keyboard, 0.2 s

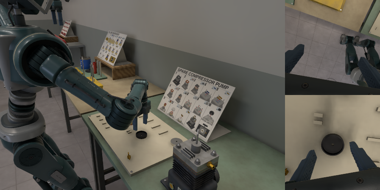R -10 544 872, -1 100 -1, 62 1 79, 68. L -516 93 1309, 0 100 0, 60 0 -80, 110. Base. Camera 605, 0 40 92, 100 0 0

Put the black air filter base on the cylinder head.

R> a1 f2 w1
